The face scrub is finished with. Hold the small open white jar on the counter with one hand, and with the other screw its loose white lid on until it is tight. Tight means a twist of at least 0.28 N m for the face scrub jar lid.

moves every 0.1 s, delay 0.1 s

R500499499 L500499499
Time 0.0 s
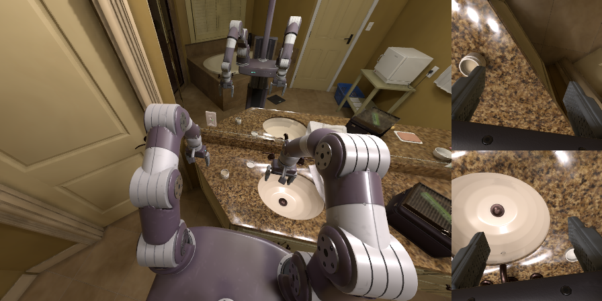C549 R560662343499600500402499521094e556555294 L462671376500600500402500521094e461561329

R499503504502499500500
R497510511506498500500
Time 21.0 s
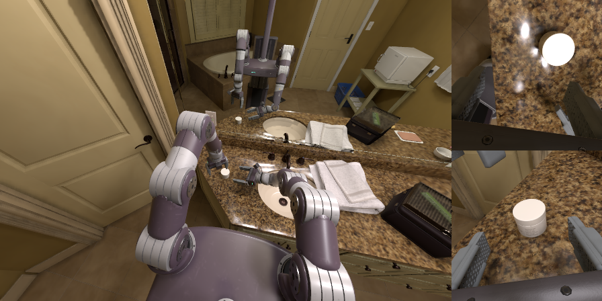C549 R516703379415535540542500591093e561625318 L488689376503600509593494537094e476572335

done
